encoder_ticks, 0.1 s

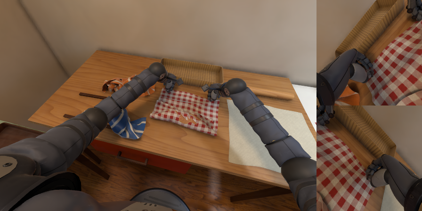R joints 46 24 -47 82 30 -68 29, 651 -129 853, 0 0 -100, 98 19 0, 0, tips 16 48 119, 21 58 123, 4 59 123, -12 60 122, -28 62 109. L joints 46 17 -42 76 29 -67 19, 666 98 854, 1 0 -100, -96 29 -1, 9, tips 15 -37 123, 21 -60 124, 4 -62 124, -12 -60 122, -27 -62 109. Torso joints 704. Base. Head 15 52. Camera 121 19 1409, 60 16 -79, 26 -97 0
2573,2316,1509,2979,2386,1275,2378,0,16,48,119,21,58,123,4,59,123,-12,60,122,-28,62,109,2572,2237,1568,2908,2379,1283,2259,9,15,-37,123,21,-60,124,4,-62,124,-12,-60,122,-27,-62,109,704,0,0,2048,2218,2639

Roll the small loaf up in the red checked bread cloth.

2572,2314,1508,2973,2386,1277,2377,0,17,55,115,21,49,121,4,56,123,-12,57,122,-28,59,109,2572,2236,1567,2902,2380,1285,2257,0,17,-56,115,21,-51,121,4,-57,122,-12,-59,122,-27,-60,109,704,0,0,2048,2218,2640
